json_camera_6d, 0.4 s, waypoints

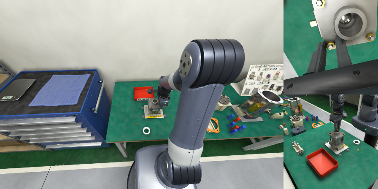R 132 79 735, 0 64 77, -12 -76 63, 20. Base. Head -3 50. Camera 753, 0 -64 -77
{"arm": {"position": [0.132, 0.079, 0.735], "rotation": [-0.993, 0.090, -0.077, -0.119, -0.764, 0.634], "gripper": 0.020}, "base": [0.000, 0.000, 0.000], "head": [-0.052, 0.872]}

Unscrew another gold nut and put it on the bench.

{"arm": {"position": [0.132, 0.079, 0.735], "rotation": [-0.714, -0.540, 0.446, 0.700, -0.547, 0.458], "gripper": 0.020}, "base": [0.000, 0.000, 0.000], "head": [-0.050, 0.870]}
